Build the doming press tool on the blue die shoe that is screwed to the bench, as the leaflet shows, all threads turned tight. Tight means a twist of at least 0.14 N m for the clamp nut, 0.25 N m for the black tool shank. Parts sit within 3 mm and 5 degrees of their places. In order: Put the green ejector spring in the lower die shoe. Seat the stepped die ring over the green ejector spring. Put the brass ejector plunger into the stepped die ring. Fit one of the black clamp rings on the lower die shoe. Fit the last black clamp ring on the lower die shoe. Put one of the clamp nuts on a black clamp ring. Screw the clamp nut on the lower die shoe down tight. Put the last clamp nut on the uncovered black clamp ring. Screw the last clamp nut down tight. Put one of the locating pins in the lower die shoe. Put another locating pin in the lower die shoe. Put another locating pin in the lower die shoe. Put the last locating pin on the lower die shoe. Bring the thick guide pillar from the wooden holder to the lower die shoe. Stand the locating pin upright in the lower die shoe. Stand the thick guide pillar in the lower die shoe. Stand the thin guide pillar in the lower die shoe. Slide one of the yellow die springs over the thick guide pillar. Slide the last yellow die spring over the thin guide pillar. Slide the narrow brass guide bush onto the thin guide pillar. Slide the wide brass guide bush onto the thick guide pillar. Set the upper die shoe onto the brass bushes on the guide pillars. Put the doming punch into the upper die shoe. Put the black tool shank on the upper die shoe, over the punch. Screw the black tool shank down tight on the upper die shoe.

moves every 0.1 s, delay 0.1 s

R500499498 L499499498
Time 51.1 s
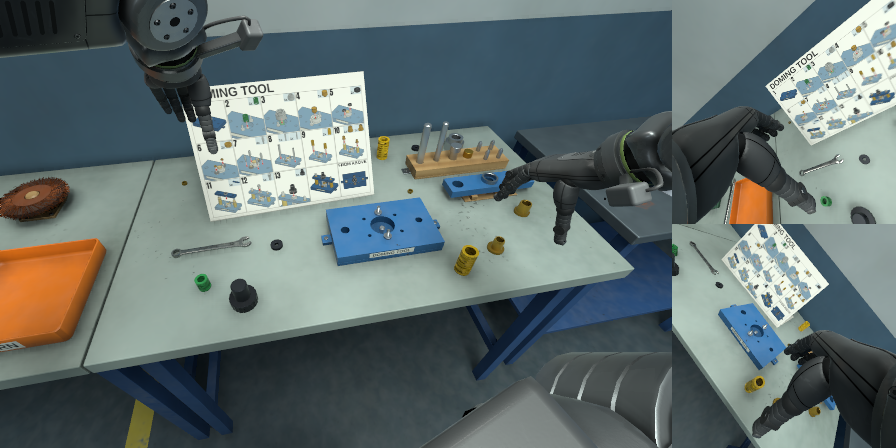C547 R571582326499600499455500590081t513490603i518589604m503590605r489590602l476588586e622572252 L458560348500600500545500411080t513510603i518411604m503410605r489410602l476412586e427510262 E473546

R499500499
R496501501500499501500
R492505504500497503500e498506508
R486509509500495505500e497512514
R479514513499493506500e495517522 L500500499
R471518517499491507500e494518527
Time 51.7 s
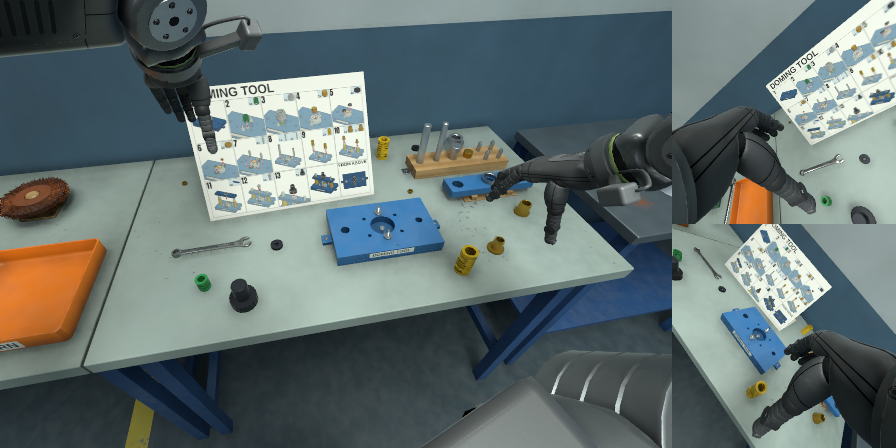C547 R569584329496600499452499588081t513490603i518589604m503590605r489590602l476588586e621573254 L457560348500600500545500411080t513510603i518411604m503410605r489410602l476412586e427510262 E473546

R463520519499489508500e492519532
R457522521500488508500e489519536
R452523521500486507500e487517540
R450523521501485505500e485514543
R449523519501485502500e485509544
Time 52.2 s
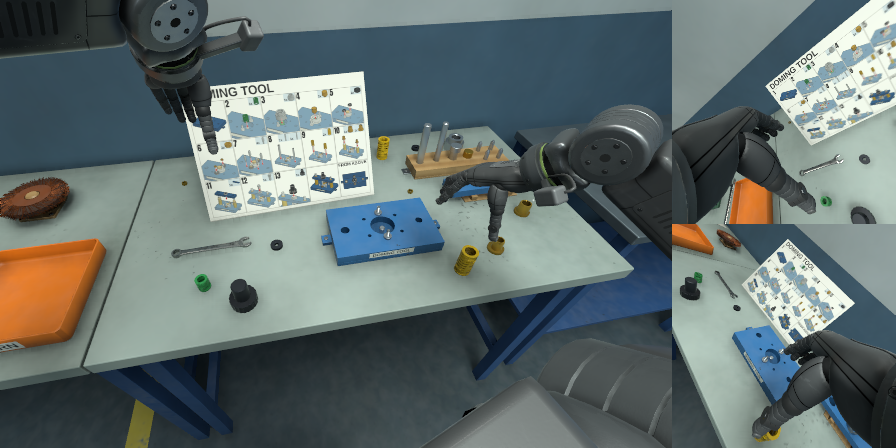C547 R553593337487599496439495579081t513490603i518589604m503590605r489590602l476588586e618581267 L458560348500600500545500411080t513510603i518411604m503410605r489410602l476412586e427510262 E473546

R451522518502485500500e484504543
R455522515503486498500e484499540
R461521514504487497500e486495535
R468521512504489495500e488492531
R476520511504491494500e490490526
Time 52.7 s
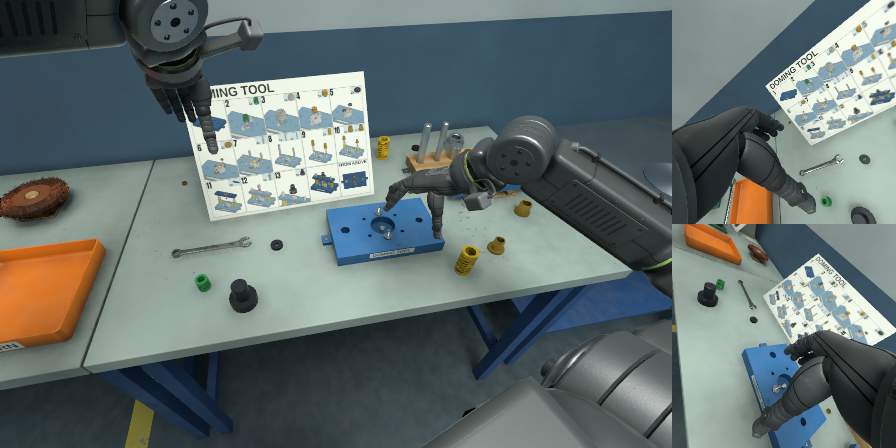C547 R535602344490599495424495565081t513490603i518589604m503590605r489590602l476588586e613581284 L458560348500600500545500411080t513510603i518411604m503410605r489410602l476412586e427510262 E473546

R483518510504492494500e492489521
R489515508504494494500
R493512506503496495500
R496508504502497496500e497495508
R498505502e499494505
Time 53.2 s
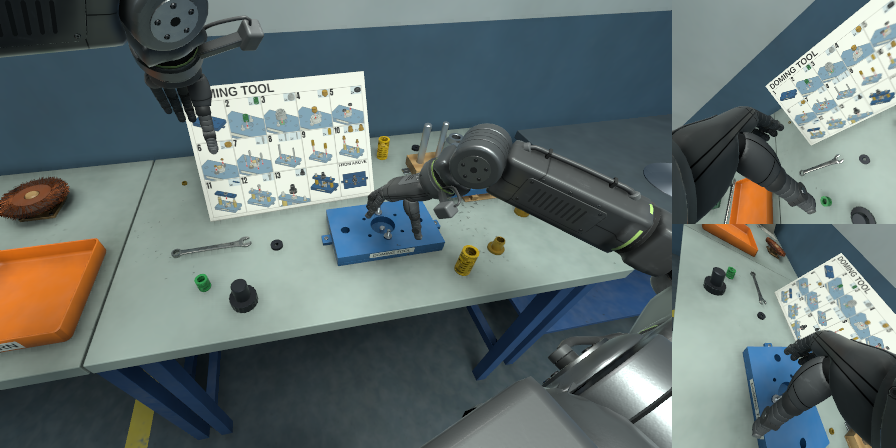C547 R530609349499600499418500558081t513490603i518589604m503590605r489590602l476588586e609577293 L458560348500600500545500411080t513510603i518411604m503410605r489410602l476412586e427510262 E473546

Re500496502
R500500499
hold
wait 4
R499498497
hold
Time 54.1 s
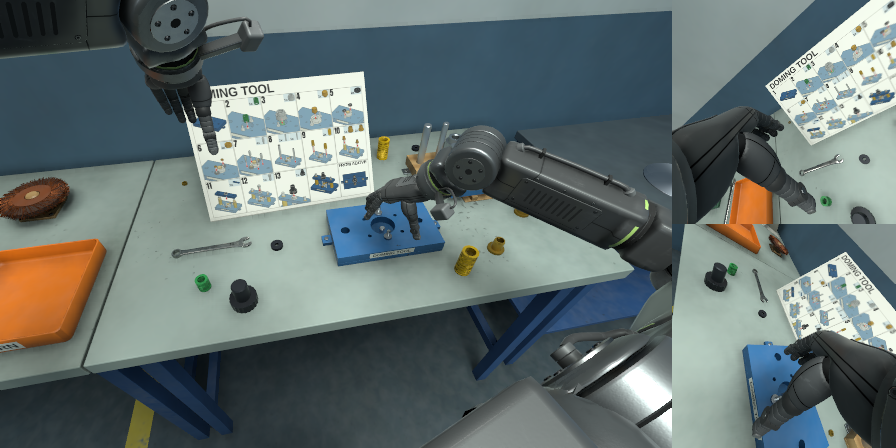C547 R530610349500600500418500557081t513490603i518589604m503590605r489590602l476588586e609576294 L458560348500600500545500411080t513510603i518411604m503410605r489410602l476412586e427510262 E473546

hold
R500499498
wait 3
L499502498500502500500
L497512499498506499500
L493527500496514498500e478525507
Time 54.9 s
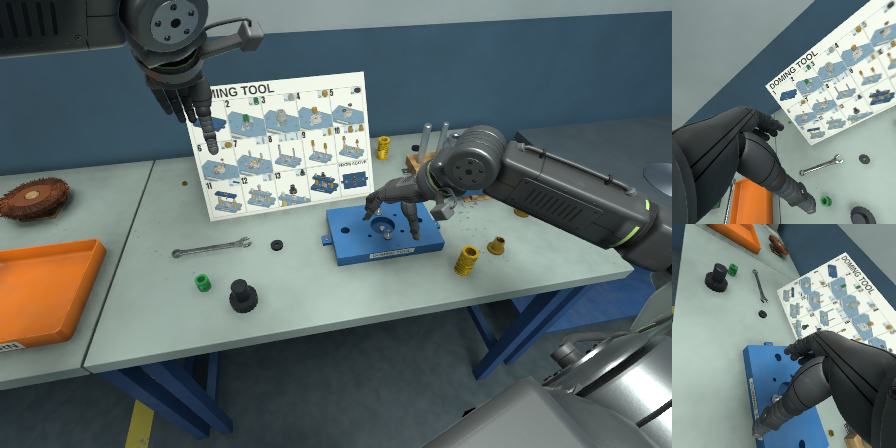C547 R530610349500600500418500557081t513490603i518589604m503590605r489590602l476588586e609576294 L458560348500600500545500411080t513510603i518411604m503410605r489410602l476412586e427510262 E473546

L488545500494522496500e464543510
L482562498494530495500e451560509
L477575495495535495500e445574504
L472582491499537495500e443583495
L468585486502536497500e446590485
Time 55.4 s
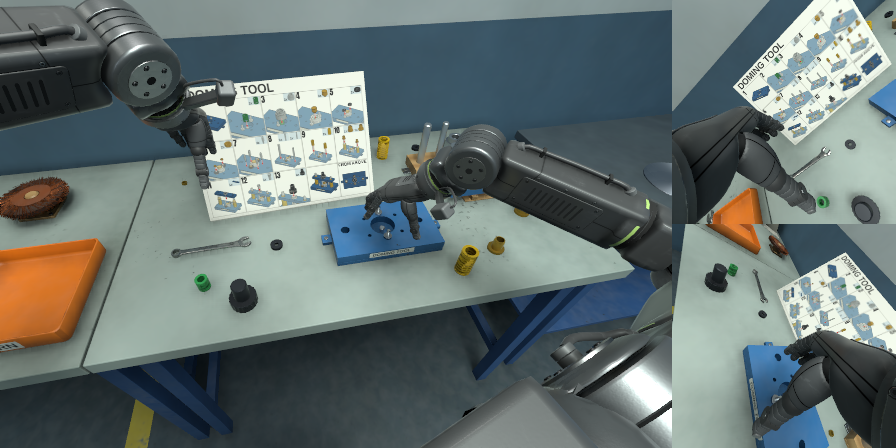C547 R529610349500600500418500557081t513490603i518589604m503590605r489590602l476588586e609575294 L453578348503600492516492402080t513510603i518411604m503410605r489410602l476412586e413526265 E473546

L465583481506532498500e452588476
Re499500501 L465575478507527501500e461580471
L468563478507521502500e471565469
L475546481506515502500e481546475
L485528488e490528484
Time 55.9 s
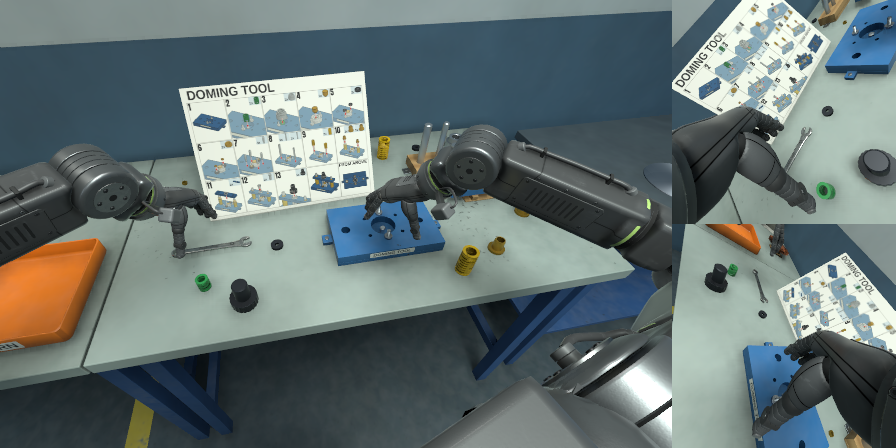C547 R530610349500600500418500557081t513490603i518589604m503590605r489590602l476588586e610575294 L441609342502600496472497404080t513510603i518411604m503410605r489410602l476412586e394558257 E473546

L493513493502504501500
hold
L499501498
hold
hold
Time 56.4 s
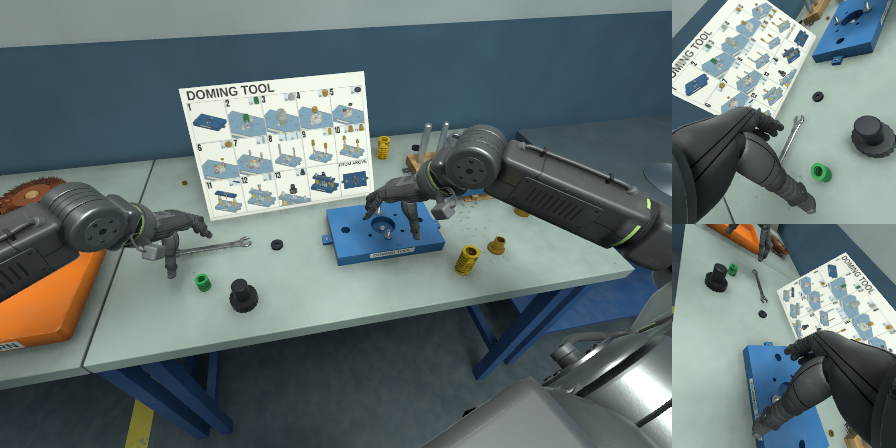C547 R530610349500600500418500557081t513490603i518589604m503590605r489590602l476588586e609575294 L436617339500600500465500406080t513510603i518411604m503410605r489410602l476412586e391565252 E473546

hold
hold
L500498498
hold
hold
L499499498
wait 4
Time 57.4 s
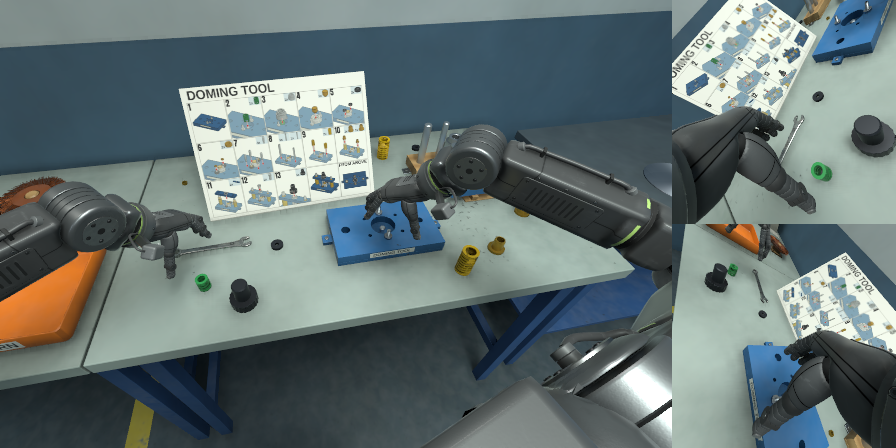C547 R530610349500600500418500557081t513490603i518589604m503590605r489590602l476588586e609575294 L436616339500600500465500406080t513510603i518411604m503410605r489410602l476412586e391565252 E473546

Li501500500r500506501l500501500
Lm501500500r500528499l501515506
Li502500500r501551479l504541500
Lm502500500r502546457l506552478
Lr500525460l504535462
Lr501505476l501512467
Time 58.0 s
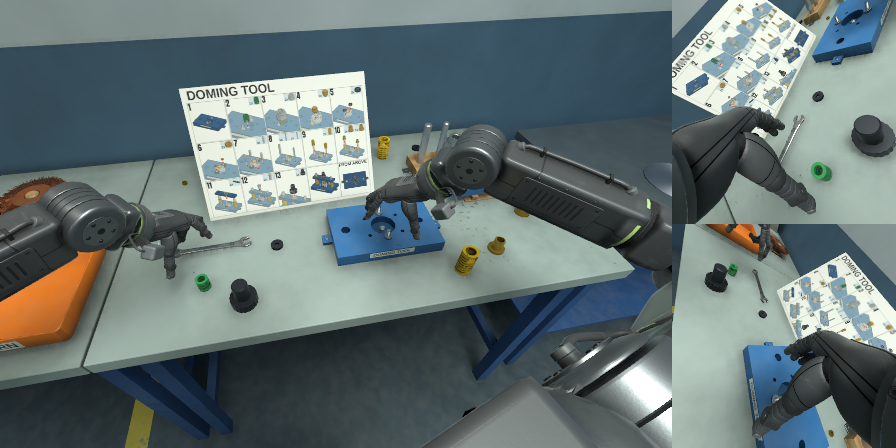C547 R530610349500600500418500557081t513490603i518589604m503590605r489590602l476588586e609575294 L436616339500600500465500406080t513510603i520411604m505410605r490466571l482463576e391565252 E473546

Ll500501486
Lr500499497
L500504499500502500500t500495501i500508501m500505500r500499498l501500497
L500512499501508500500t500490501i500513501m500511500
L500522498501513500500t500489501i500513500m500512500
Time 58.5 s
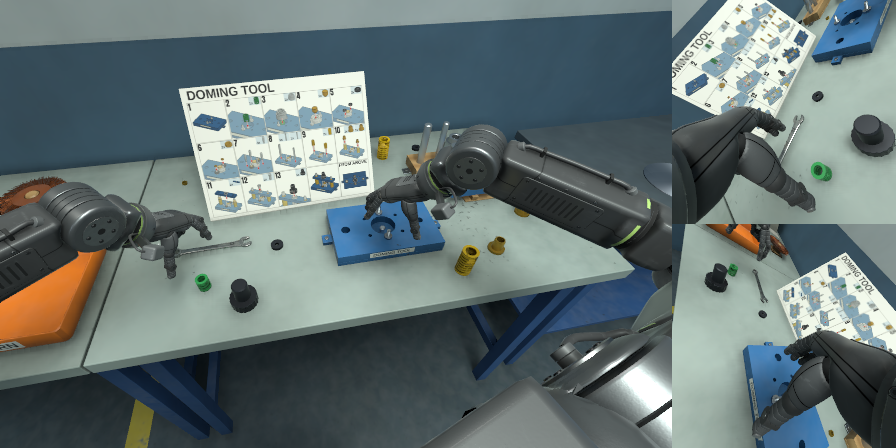C547 R530610349500600500418500557081t513490603i518589604m503590605r489590602l476588586e609575294 L436617339500600500464500407080t513507604i520417605m505414605r491466556l482468551e391565252 E473546

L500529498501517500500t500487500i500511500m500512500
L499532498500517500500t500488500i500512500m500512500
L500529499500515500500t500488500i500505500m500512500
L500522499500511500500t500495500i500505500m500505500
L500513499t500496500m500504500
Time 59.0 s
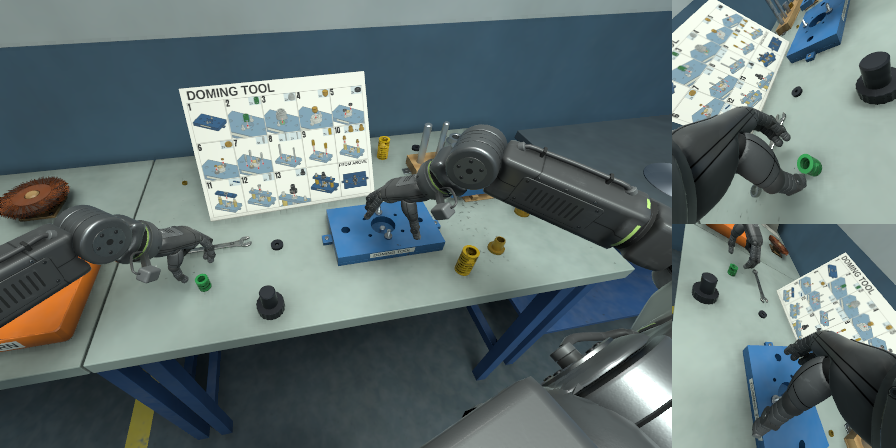C547 R530610349500600500418500557081t513490603i518589604m503590605r489590602l476588586e610575294 L436628339500600500445500416043t513489605i520433605m505433605r492466555l482468550e393572253 E473546

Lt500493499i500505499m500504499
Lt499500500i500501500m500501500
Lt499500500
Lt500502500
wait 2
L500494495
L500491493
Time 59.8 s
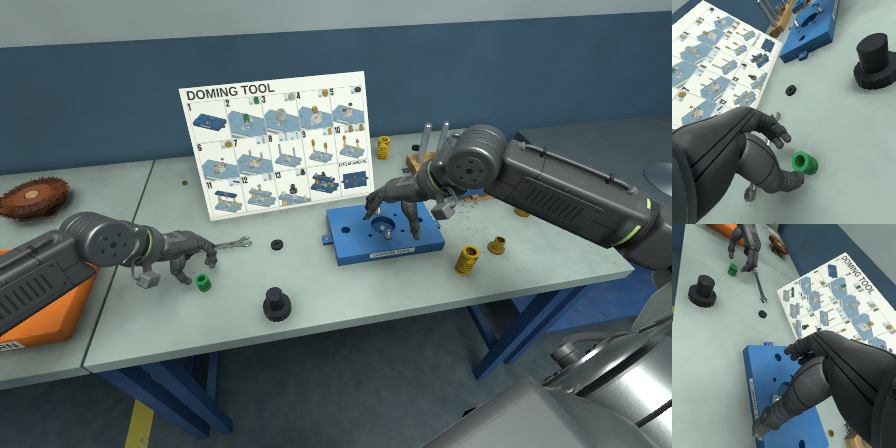C547 R530610349500600500418500557081t513490603i518589604m503590605r489590602l476588586e609575294 L436631339500600500442500418038t512486604i520436605m505435605r492466555l482468550e394574253 E473546

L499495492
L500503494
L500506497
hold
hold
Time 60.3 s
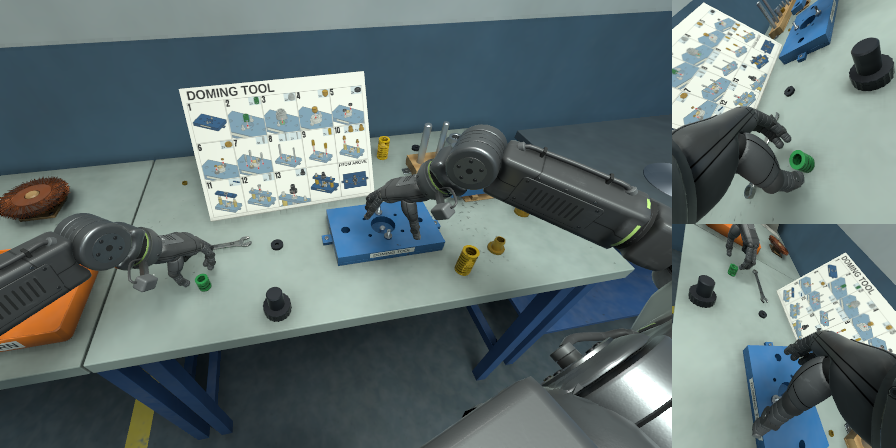C547 R530610349500600500418500557081t513490603i518589604m503590605r489590602l476588586e610575294 L436630337500600500442500418038t512486604i520436605m505435605r492466555l482468550e393574252 E473546

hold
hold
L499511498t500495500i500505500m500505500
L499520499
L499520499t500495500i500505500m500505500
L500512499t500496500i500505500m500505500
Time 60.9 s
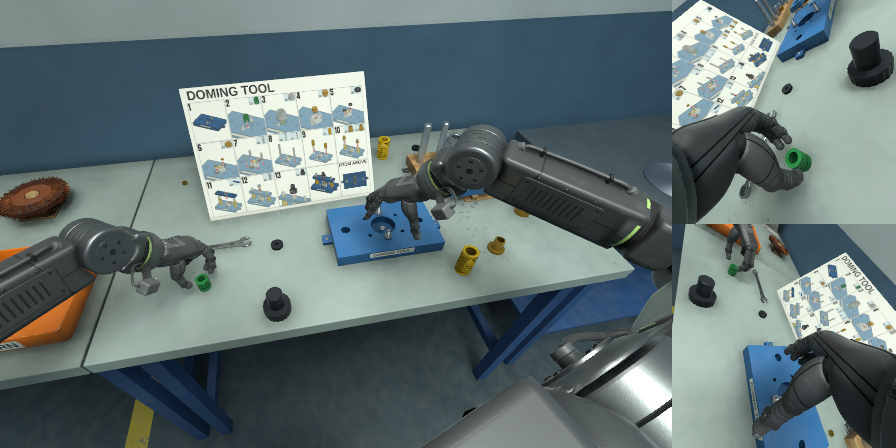C547 R530610349500600500418500557081t513490603i518589604m503590605r489590602l476588586e609575294 L436633337500600500442500418031t513483604i520439605m505439605r492466555l482468550e393575252 E473546

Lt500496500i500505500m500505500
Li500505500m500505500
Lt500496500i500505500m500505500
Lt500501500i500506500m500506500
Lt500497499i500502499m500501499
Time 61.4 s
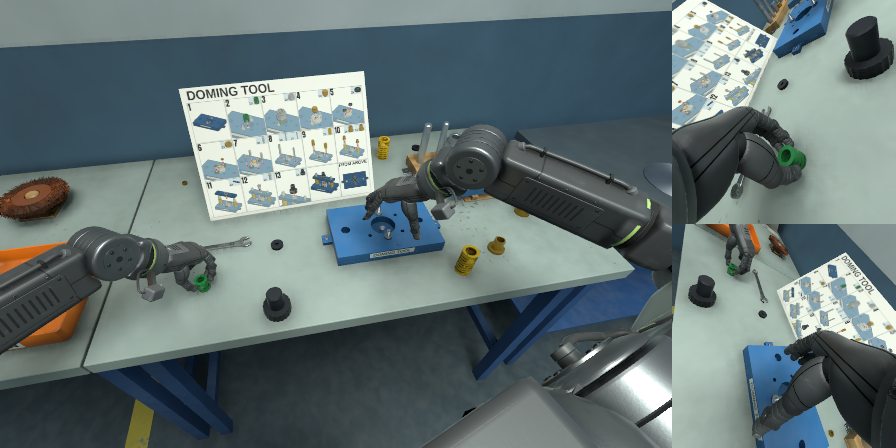C547 R530610349500600500418500557081t513490603i518589604m503590605r489590602l476588586e609575294 L436637337500600500442500418021t513479604i520446606m505445606r492466555l482468550e394577252 E473546

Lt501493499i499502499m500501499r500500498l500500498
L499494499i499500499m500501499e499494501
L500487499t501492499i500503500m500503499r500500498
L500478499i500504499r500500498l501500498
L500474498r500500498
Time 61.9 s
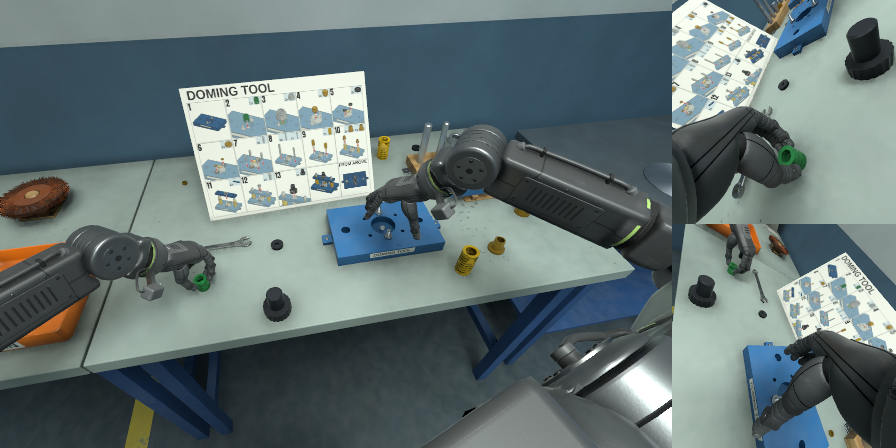C547 R530610349500600500418500557081t513490603i518589604m503590605r489590602l476588586e610575294 L436635337500600500442500418020t513478605i520446606m506446606r492466553l482467548e394575252 E473546

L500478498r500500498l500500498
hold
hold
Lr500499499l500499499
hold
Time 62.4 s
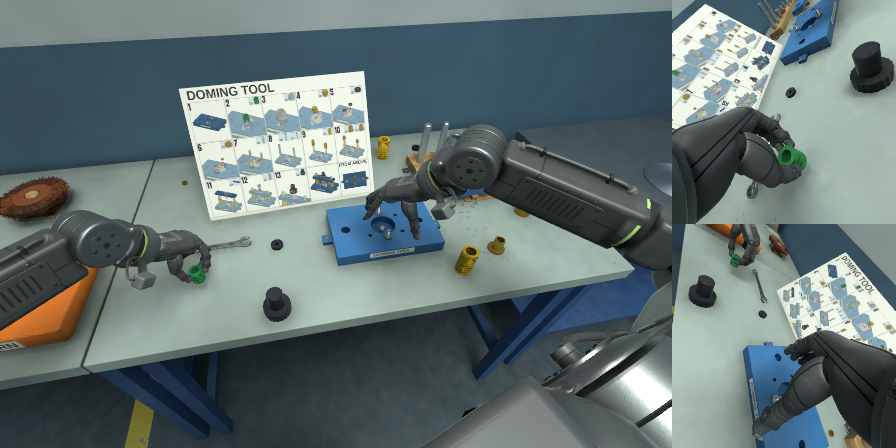C547 R530610349500600500418500557081t513490603i518589604m503590605r489590602l476588586e609575294 L436628337500600500442500418019t513478605i520447605m506446606r492466551l482467546e392572252 E473546

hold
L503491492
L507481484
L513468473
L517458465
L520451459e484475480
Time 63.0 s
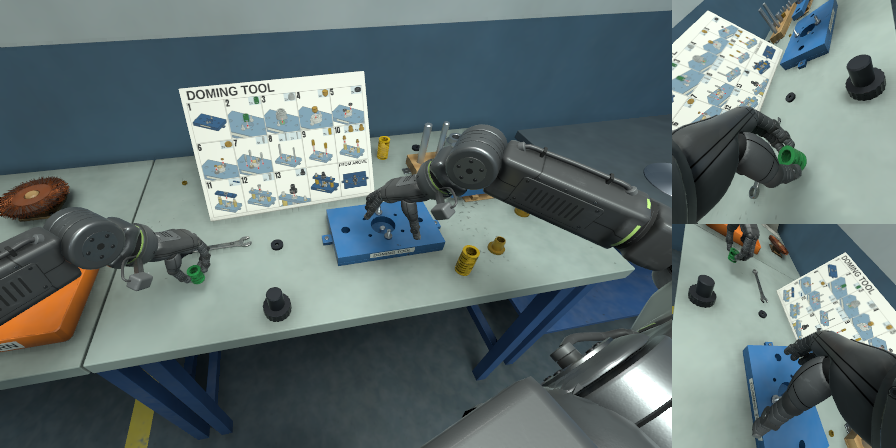C547 R530610349500600499418500557081t513490603i518589604m503590605r489590602l476588586e610575294 L438624333500600500442500418019t513478605i520447605m506446606r492465550l482466545e390570249 E473546

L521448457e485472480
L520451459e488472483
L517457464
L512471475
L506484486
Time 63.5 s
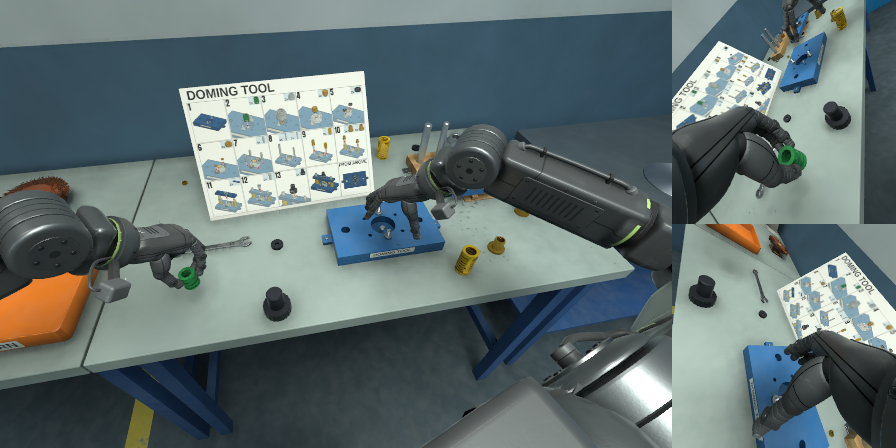C547 R530610349500600499418500557081t513490603i518589604m503590605r489590602l476588586e609575294 L446604318499600501443500418019t513478605i520447605m506446606r492465550l482466545e384559242 E473546

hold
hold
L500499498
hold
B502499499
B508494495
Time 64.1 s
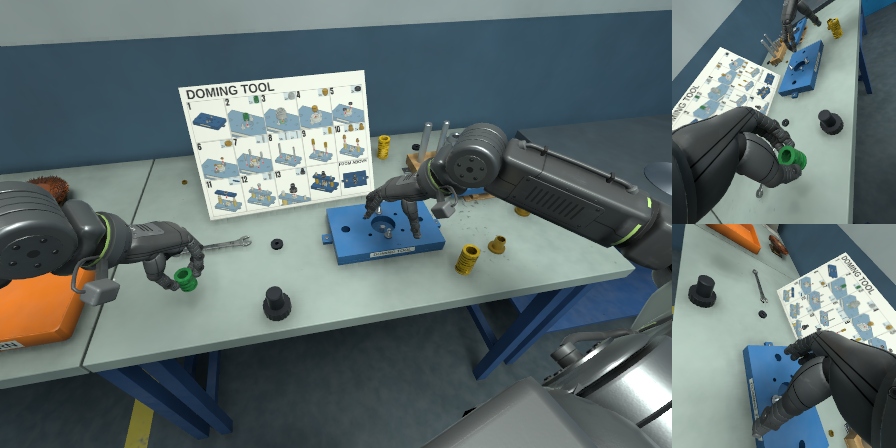C547 R530609349500600500418500557081t513490603i518589604m503590605r489590602l476588586e609575294 L447600315500600500442500418019t513478605i520447605m506446606r492465550l482466545e384557240 E473546

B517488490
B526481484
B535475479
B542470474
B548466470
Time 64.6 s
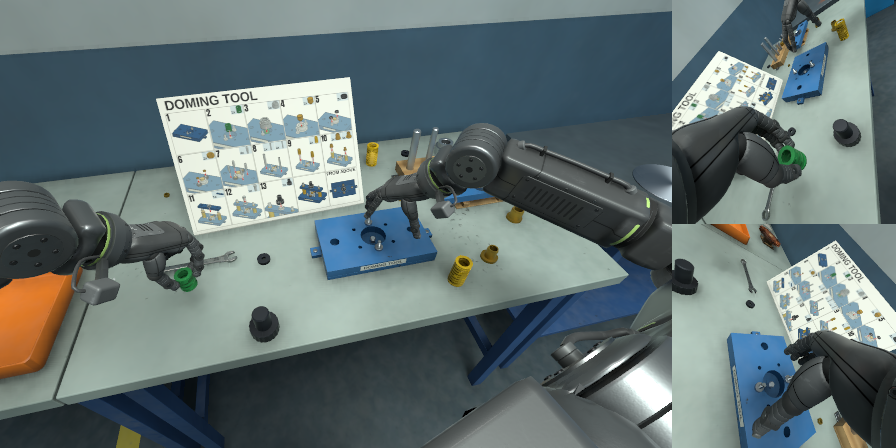C547 R530609350500600500418500557081t513490603i518589604m503590605r489590602l476588586e610575295 L447600316500600500442500418019t513478605i520447605m506446606r492465550l482466545e384557242 E473546

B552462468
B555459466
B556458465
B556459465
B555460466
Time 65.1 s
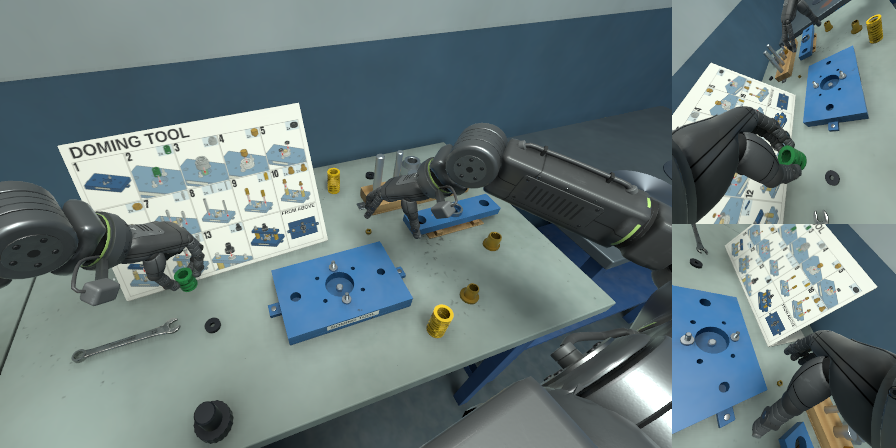C547 R530609349500600500418500557081t513490603i518589604m503590605r489590602l476588586e610575294 L447600315500600500442500418019t513478605i520447605m506446606r492465550l482466545e384557241 E473546

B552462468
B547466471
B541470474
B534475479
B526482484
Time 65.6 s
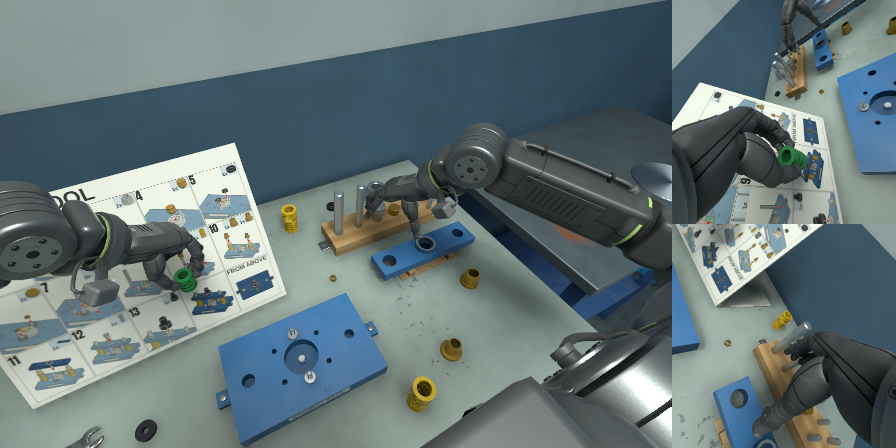C547 R530610349500600499418500557081t513490603i518589604m503590605r489590602l476588586e610575293 L447600314500600500442500418019t513478605i520447605m506446606r492465550l482466545e383557239 E473546

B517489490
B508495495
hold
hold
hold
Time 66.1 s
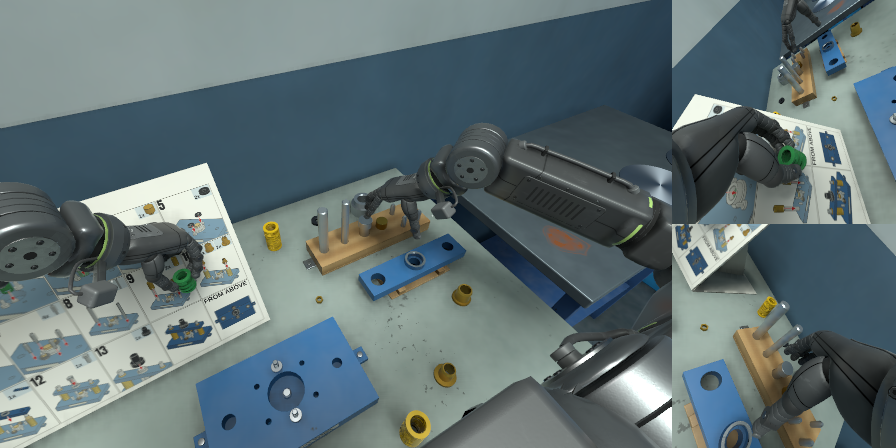C547 R530609349500600500418500557081t513490603i518589604m503590605r489590602l476588586e610575293 L447600314500600500442500418019t513478605i520447605m506446606r492465550l482466545e383557239 E473546

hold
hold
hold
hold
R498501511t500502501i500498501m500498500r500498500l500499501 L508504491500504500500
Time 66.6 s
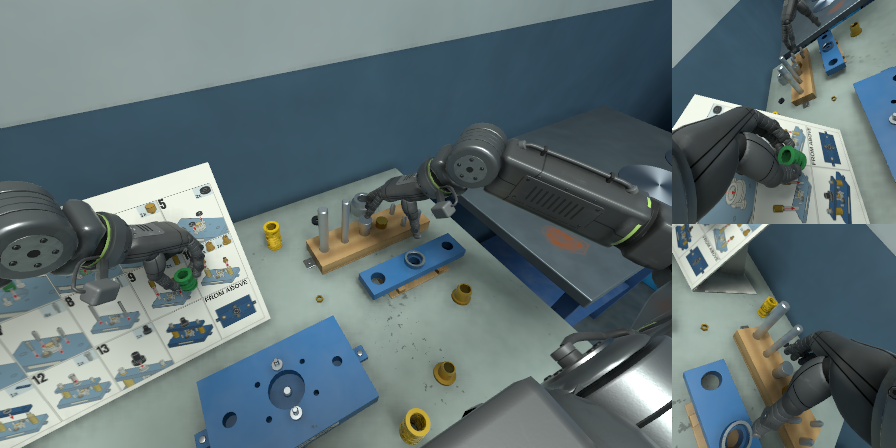C547 R530609349500600499418500557081t513490603i518589604m503590605r489590602l476588586e609575294 L447600315500600500442500418019t513478605i520447605m506446606r492465550l482466545e384557240 E473546

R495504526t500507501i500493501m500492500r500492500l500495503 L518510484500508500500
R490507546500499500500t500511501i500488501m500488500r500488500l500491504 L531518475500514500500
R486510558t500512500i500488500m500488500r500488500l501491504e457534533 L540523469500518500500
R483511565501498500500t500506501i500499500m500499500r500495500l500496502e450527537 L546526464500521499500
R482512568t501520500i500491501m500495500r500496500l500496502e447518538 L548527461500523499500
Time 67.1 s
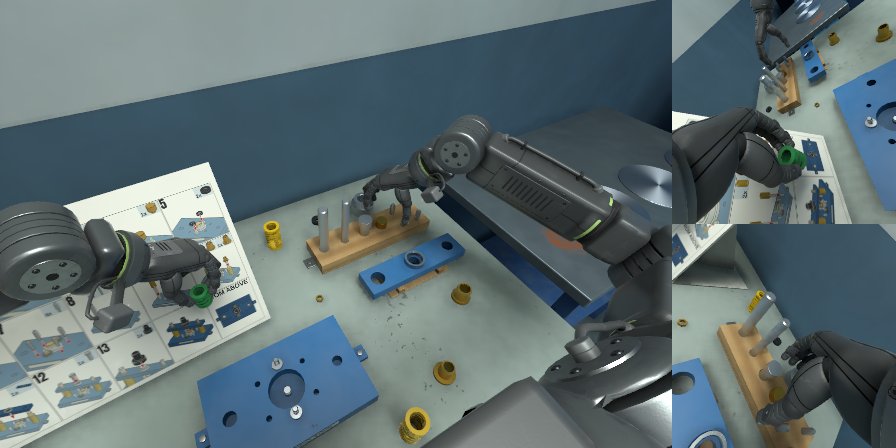C547 R528611361500600499418501557064t513501605i518577606m503578605r490578602l477579590e601583301 L455605309499600500433500426019t513478605i520447605m506446606r492465550l482466545e384560242 E473546

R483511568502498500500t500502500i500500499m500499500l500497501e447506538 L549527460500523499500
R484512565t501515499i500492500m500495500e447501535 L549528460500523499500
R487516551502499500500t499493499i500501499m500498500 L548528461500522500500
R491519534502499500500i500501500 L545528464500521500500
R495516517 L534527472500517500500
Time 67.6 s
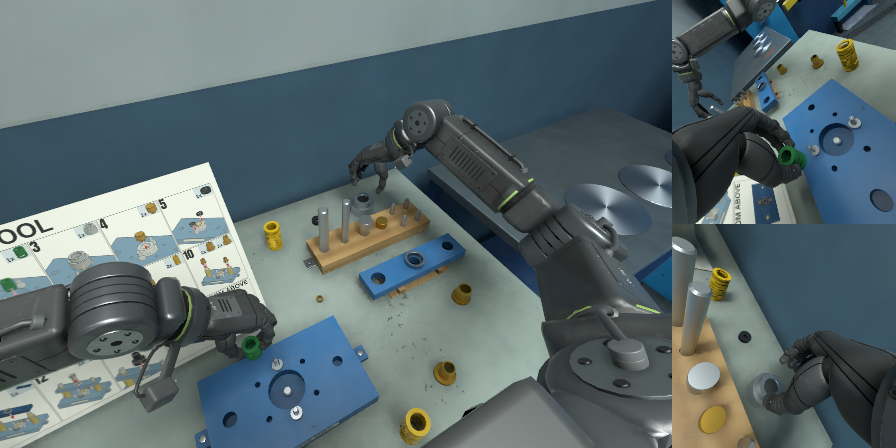C547 R522617387500600498416501554046t513514605i518571606m503574605r490574602l477573592e581587315 L474616293500600500413500450019t513478605i520447605m506446606r492465550l482466545e388567247 E473546

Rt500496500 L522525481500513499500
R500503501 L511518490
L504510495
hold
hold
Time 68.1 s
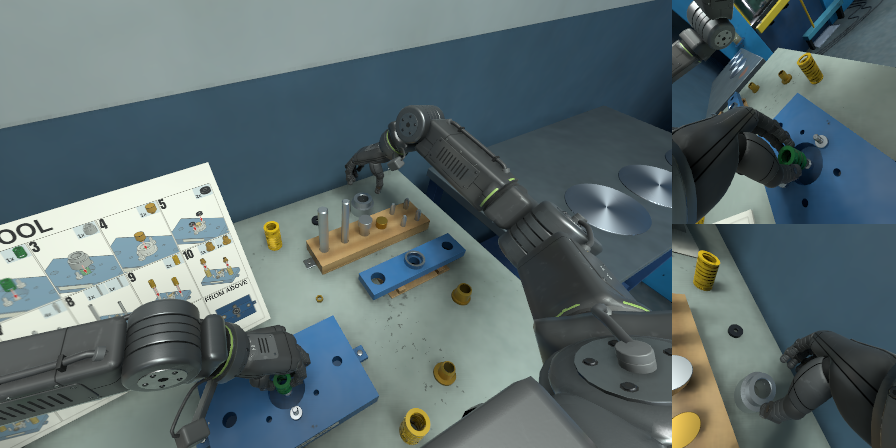C547 R521621392500600500416500554056t512505605i518573605m503574605r490574602l477573592e577588317 L484626286500600500406500466019t513478605i520447605m506446606r492465550l482466545e393573252 E473546

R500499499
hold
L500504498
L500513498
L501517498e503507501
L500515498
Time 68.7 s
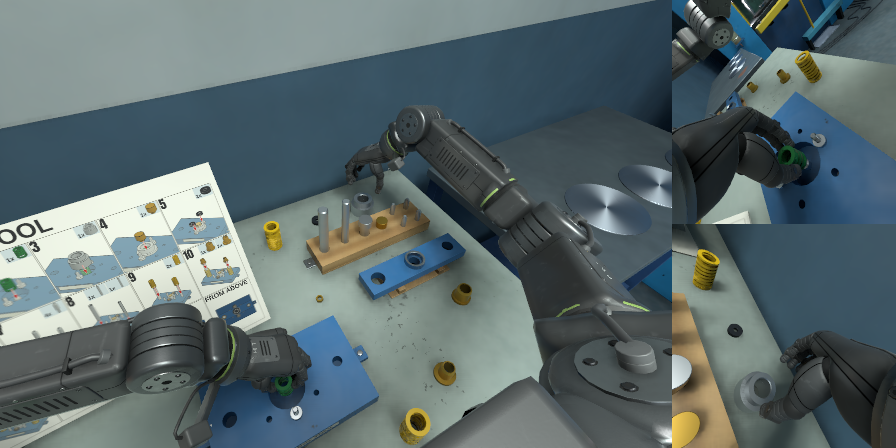C547 R521621392500600500416500554056t512505605i518573605m503574605r490574602l477573592e577588317 L484628286500600500406500466019t513478605i520447605m506446606r492465550l482466545e393574252 E473546

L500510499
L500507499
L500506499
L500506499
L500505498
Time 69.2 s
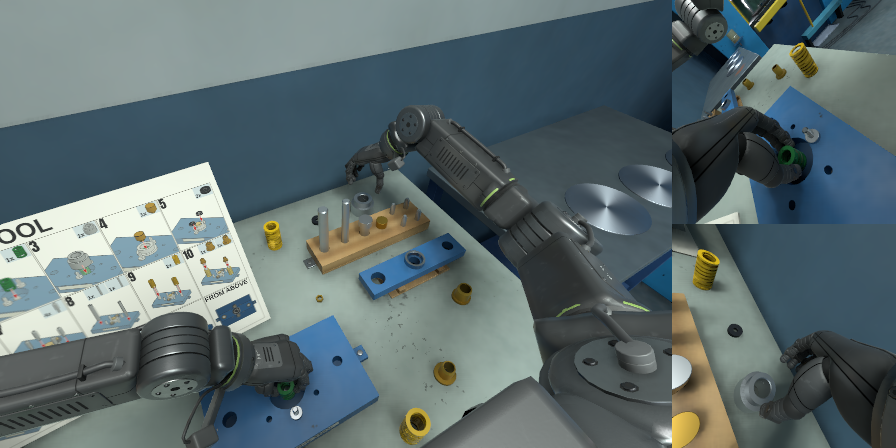C547 R521621392500600500416500554056t512505605i518573605m503574605r490574602l477573592e577588317 L484632286500600500406500466019t513478605i520447605m506446606r492465550l482466545e394576252 E473546

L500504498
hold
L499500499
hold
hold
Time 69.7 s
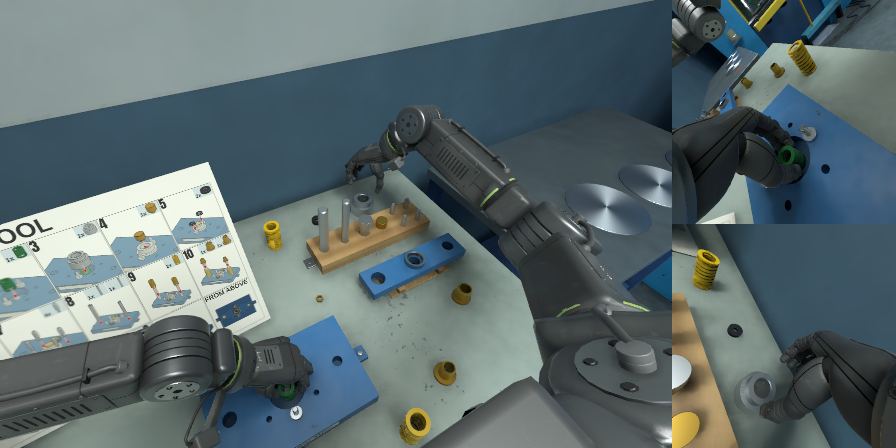C547 R521621392500600500416500554056t512505605i518573605m503574605r490574602l477573592e577588317 L484633286500600500406500466019t513478605i520447605m506446605r492465550l482466545e394577251 E473546

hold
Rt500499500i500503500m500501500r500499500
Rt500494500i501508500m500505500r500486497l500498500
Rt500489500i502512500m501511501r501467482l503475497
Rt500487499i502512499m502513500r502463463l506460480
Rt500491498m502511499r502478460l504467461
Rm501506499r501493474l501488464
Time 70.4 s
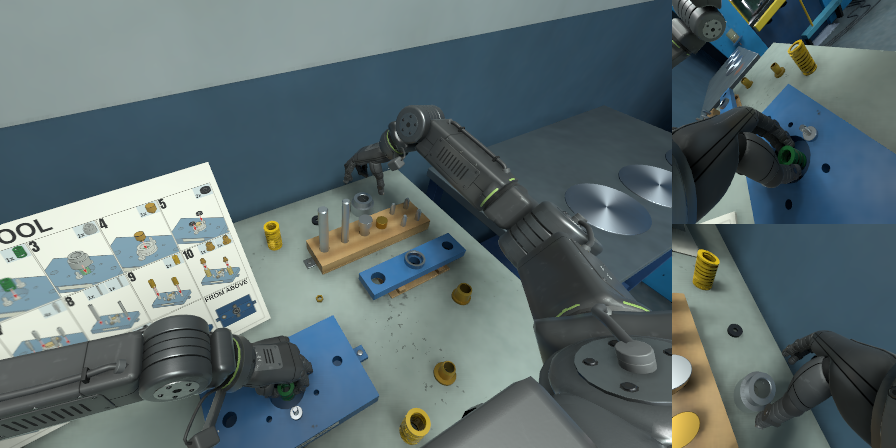C547 R521621392500600500416500554079t512494604i519587605m504584606r490540583l481545588e577588317 L484633286500600500406500466019t513478605i520447605m506446606r492465550l482466545e394577251 E473546

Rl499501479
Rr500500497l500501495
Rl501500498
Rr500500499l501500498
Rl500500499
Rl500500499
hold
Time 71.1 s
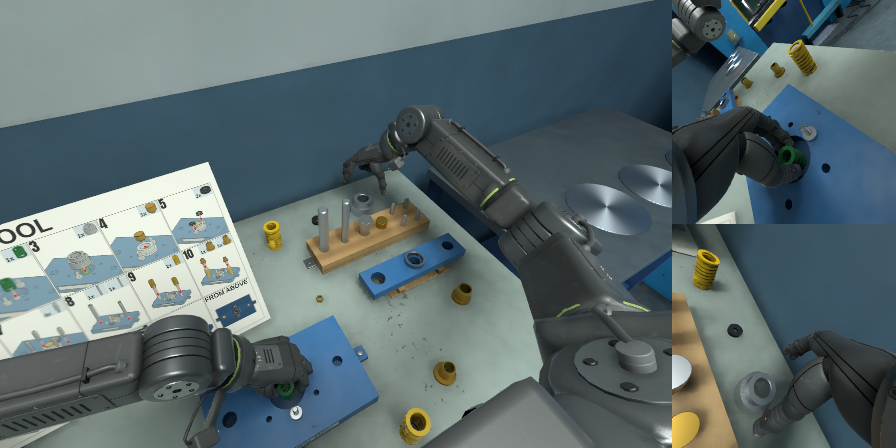C547 R521621392500600500416500554081t512490603i520588605m505590605r492533556l482532550e577588317 L484633286500600500406500466019t513478605i520447605m506446606r492465550l482466545e394577251 E473546

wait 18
R499504499500495500500t500507502i500498501m500498500 Lt501494498i499502499m500503499
R499509499500490500500t500510502i500492501m500492500 Lt500498500i500501500m500501500
R499513499500488500500t500511501i500488501m500488500 Lt500501500i500499500m500499500
R500515498500490500500t500505500i500489500m500488500 L500498499t500501500i500499500m500499500
R500511498t500503500i500497500m500495500 L500490498t500502500i500498500m500498500
Rt500504500i500497500m500496500 L498480497500501500500t500502500i500498500m500497500
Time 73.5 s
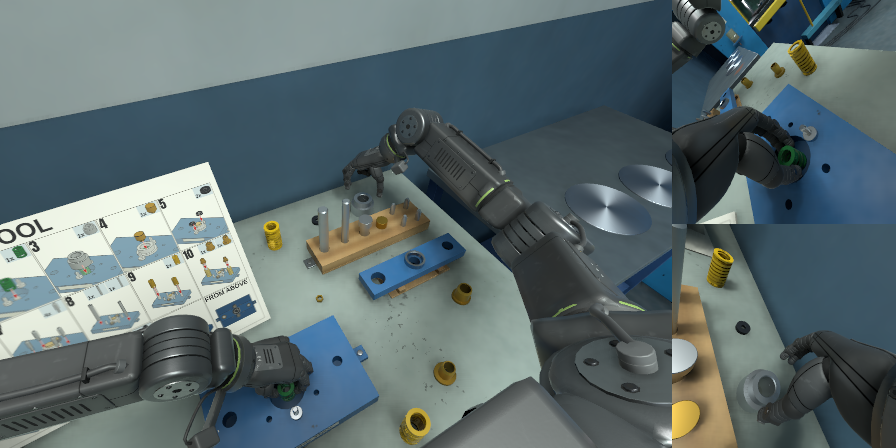C547 R521625392500600500410500544064t512501605i520576606m505578605r492533556l482532550e574589318 L484633286500600500406500466022t513480605i520446606m506445606r492465550l482466545e394577251 E473546

Rt501511500i500497500m500495500r500500499 L489471493500505500500t500505500i500494500m500494500r500500501l500500501
Rt500501500i500500499m500498500r500501500 L477468488500509500500t500508500i500490500m500491500r500501502
Rt500507500i500498500m500496500 L462477481500511500500t500505500r500501504l500500501
Rt500498500i501500500m500501500 L451490475500511500500l500500501
Rt500498500i500499500m500501500 L443501471500511500500l500500501
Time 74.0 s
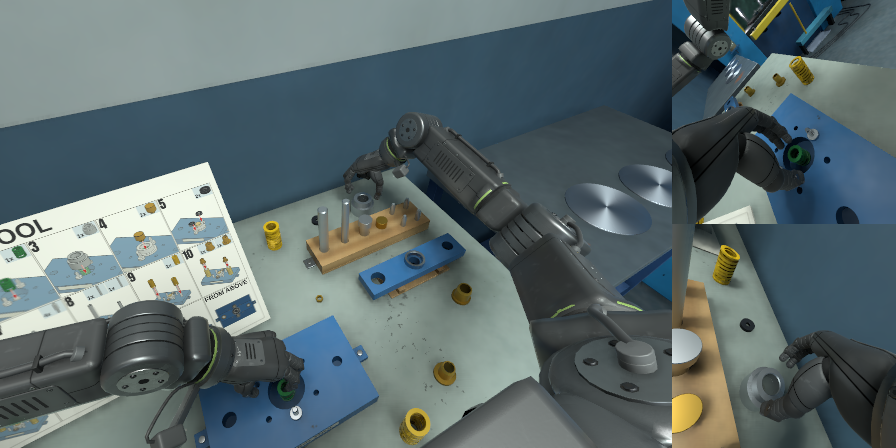C547 R521627392500600500410500543054t513507605i520574605m505573605r492534555l482532550e574589317 L478624283500600501404500473038t513487605i520436606m506436606r492466552l482466546e389570247 E473546

Ri500501500 L440506470500511500500r500500502l500500501
Rr500499500 L440508470499511500500l500500501
L440508470499511500500l500500501e484492439
L440509469499511501500l500500501
L440509470500511501500l501501502
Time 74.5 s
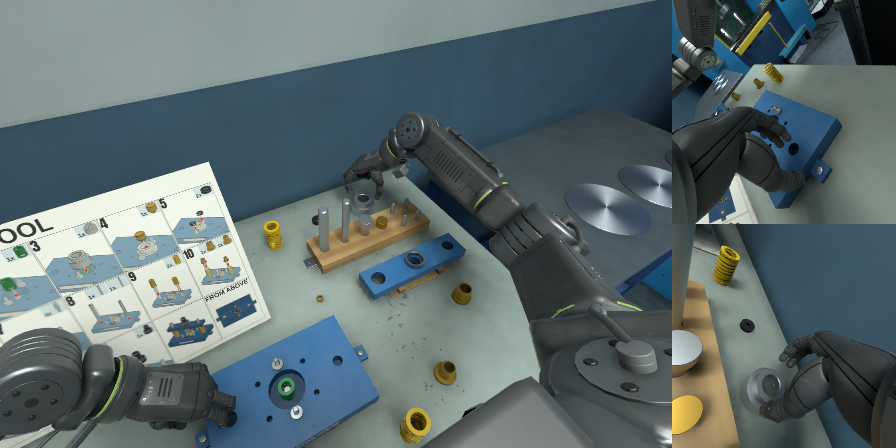C547 R521627392500600500410500543056t512505605i520574606m505574605r492534556l482532550e574589318 L455625273500600501401501487040t513487605i520434606m506434606r492466555l482467548e378567223 E473546

L441510470499511500500
L444510472499510500500
L457515478499508500500
L471518485500506501500
L485516492500504501500
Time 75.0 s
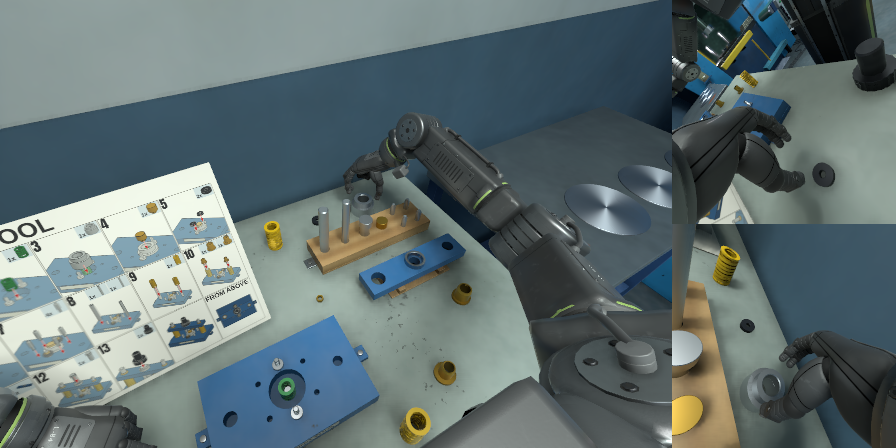C547 R521627392500600500410500543056t512505605i520574606m505574605r492533556l482532550e574589318 L433629262501600501400501501040t513487605i520434606m506434606r492466556l482468550e376565202 E473546

hold
hold
hold
hold
hold
hold
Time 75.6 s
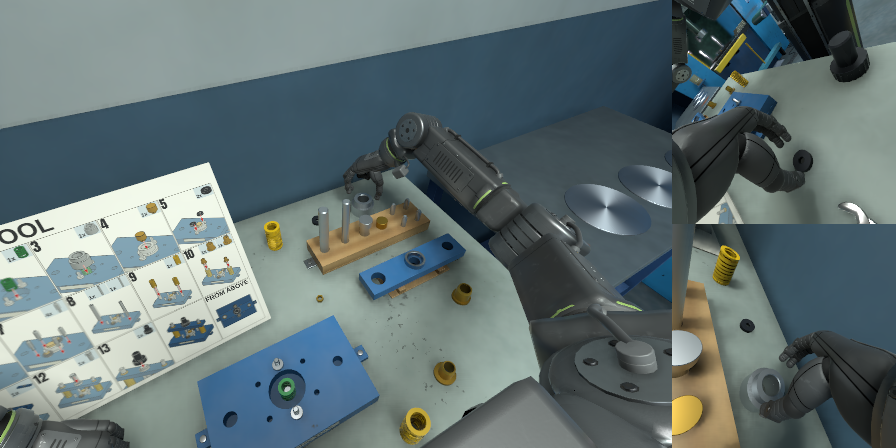C547 R521627392500600500410500543056t512505605i520574606m505574605r492533556l482532550e574589318 L429634261500600501400500505040t513487605i520434606m506434606r492466556l482468550e377566201 E473546

R501499500 L501500499
hold
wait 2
R500511500t500501500i500498500m500497500
R500520501t500504500i500496500m500495500
R500520501i500496500m500495500
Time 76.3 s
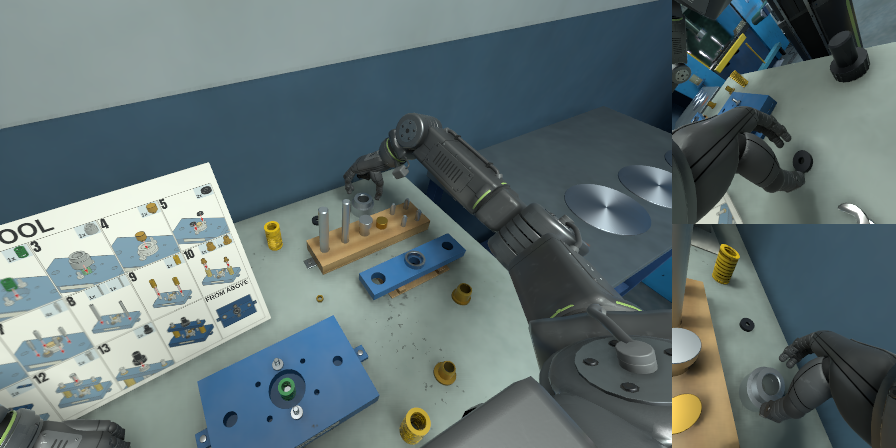C547 R521628393500600500410500543054t513506605i520573606m505572605r492533556l482532550e574589318 L429634261500600501400500505040t513487605i520434606m506434606r492466556l482468550e377566201 E473546

R501512500i500496500m500495500
Rt500503500i500495500m500495500
Rt500504500i500495500m500495500
Ri500495500m500495500
Rt500504500i500495500m500495500
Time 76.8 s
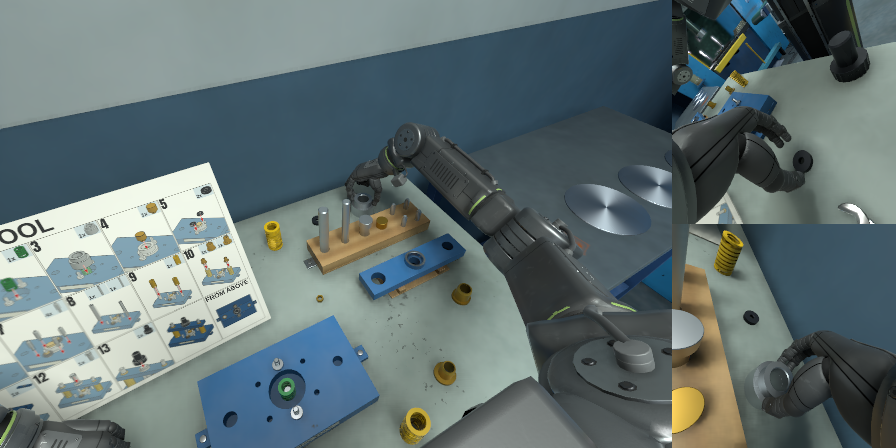C547 R521633393500600500410500543040t513512605i520565606m505564605r492533556l482532550e573591317 L429634260500600501400500505040t513487605i520434606m506434606r492466556l482468550e377566201 E473546

Rt500504500i500499500m500501500
Rt500506499i500497499m500497499
Rt501519496i499491498m500491497r500500498l500501498
Rt503529492i498484497m500485495l501500498
Rt503531490i498483496m500483494r500500497l501500498
R500496499t503532489i498481495m499482494l501500498
R500488499501499500500r500500498
R500476499501497500500r500500498l500500498
R500458499501492500500r500500498l500500498e502480509
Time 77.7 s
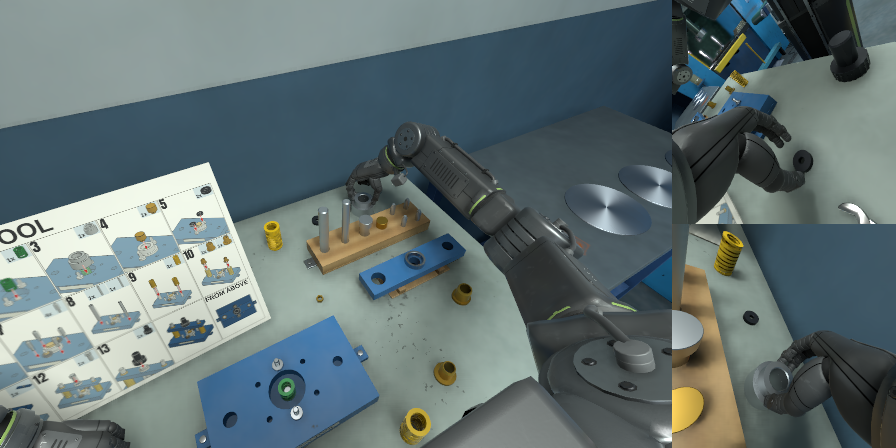C547 R521632393500600500409500542035t513515604i520563605m504562605r492533552l483533547e573591317 L429634260500600500400500505040t513487605i520434606m506434606r492466556l482468550e377566200 E473546

R500442497500487500500e503466514
R501433491500482500500r500500498l500500498e507458514
R503433482500479500500e512457511
R506447467500477500500e525462501
R508464451500476500500r500501499l500501499e536468492
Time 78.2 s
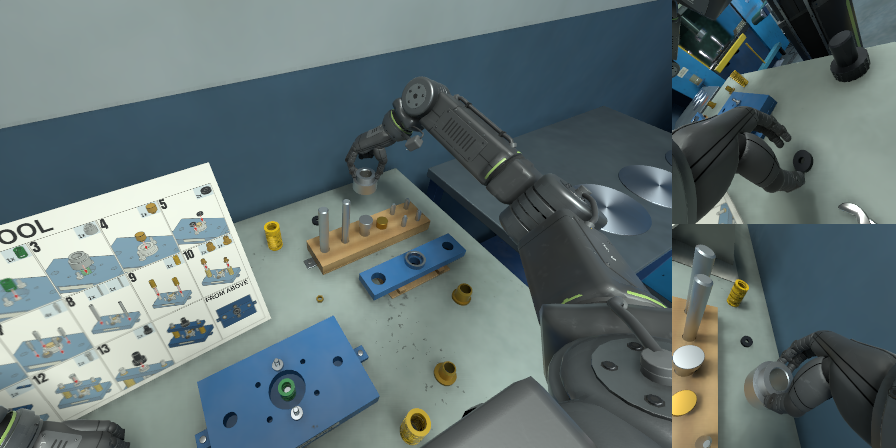C547 R521610390500600501403500523035t513515604i520563605m504562605r492533549l482533544e576579321 L429634260500600500400500505040t513487605i520434606m506434606r492466556l482468550e377566200 E473546

R510484438499476500500e544473483
R511499430499478500500e546479477
R511509427498479500500e543487473
R510514425498480500500r499501499l500501500e539490472
R507514425498480500500
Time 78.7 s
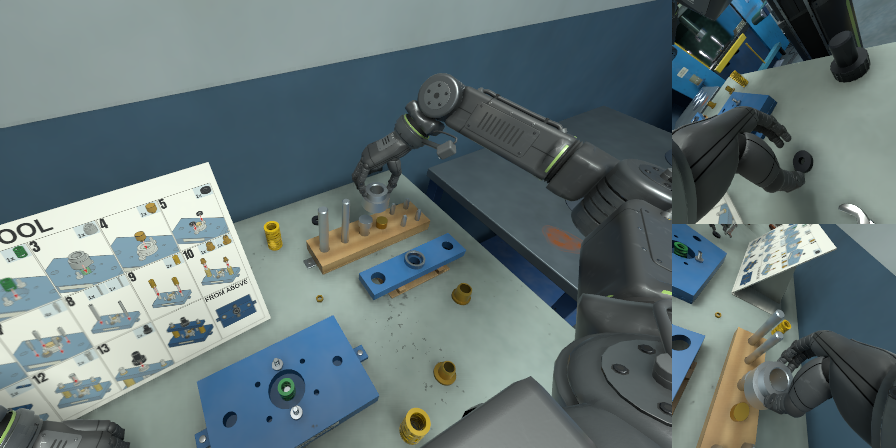C547 R524606366500600502400500492035t513514604i520563605m504561605r492534548l482534543e592569314 L429633260500600500400500505040t513487605i520434606m506434606r492466556l482468550e376566201 E473546

R503514425499479500500
R496512425499479500500
R490512426499478500500
R482510428498478500500r500501499
R474509430498478500500
